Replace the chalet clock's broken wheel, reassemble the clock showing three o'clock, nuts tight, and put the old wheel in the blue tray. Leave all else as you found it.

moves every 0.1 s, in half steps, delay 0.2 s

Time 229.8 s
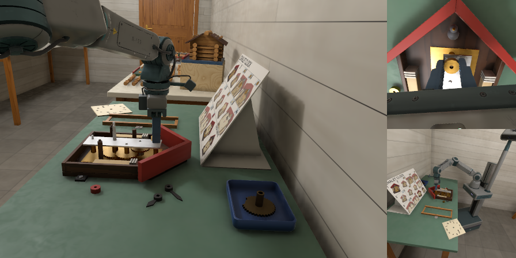C520 R478578430500600500516500401024e436501356

R500500500500572500500
R500500500500602500500
R500502500500612500500e491476513
R500502500500614500500
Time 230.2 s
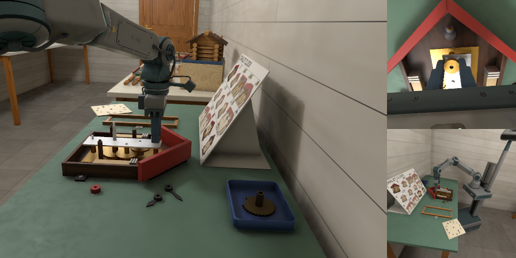C520 R479578430500600500492500400024e435499356

R500502500500614503500
R502502501500614503500e490476518
R500502503499614502500
R502502501499614502500e487476521
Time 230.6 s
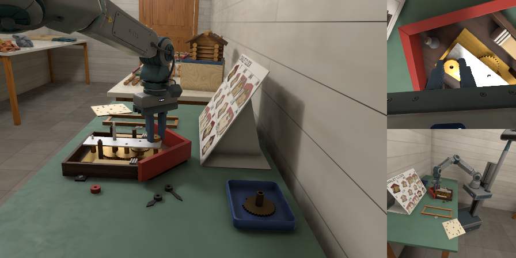C520 R478578430500600500420500440024e432493360

R502502501499614502500
R502502501499614502500
R502502501499614502500e486478525
R502502501500614500500
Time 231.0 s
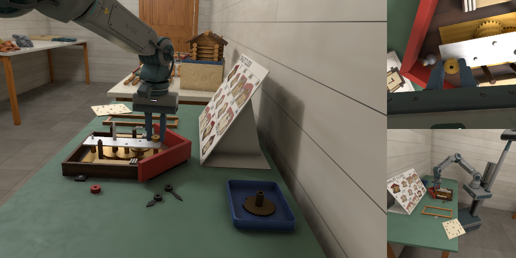C520 R478578430500600500401500511024e430487364

R502502501500614500500
R503502503500614500500e488482526
R503502503499614502500
R502502501500614503500
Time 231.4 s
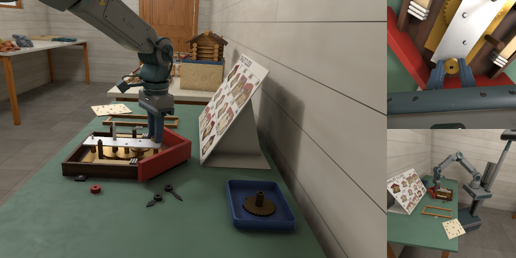C520 R478577430500600500452500588024e426482370

R502504501500614500500
R502504501500614500500e485486529
R502504501500614500500
R502504501499614502500
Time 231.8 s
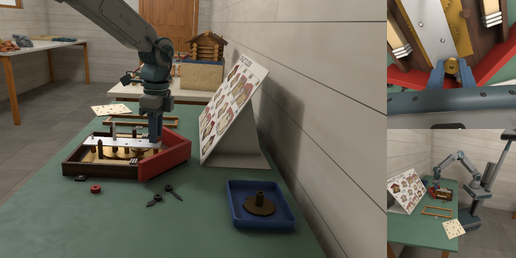C520 R478577430500600500535500594024e422478376

R502504501499614502500e485490532
R502504501499614502500
R502504501499614502500
R500504500499614502500e486494531
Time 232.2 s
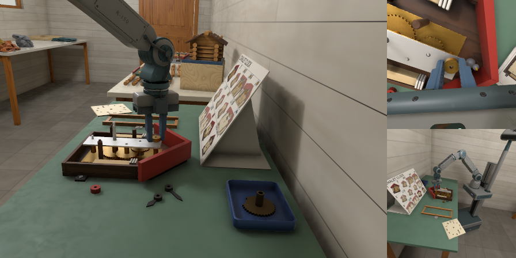C520 R478577430500600500594500535024e419475383

R500504500499614502500
R500504500499588502500
R500504500499544502500
hold
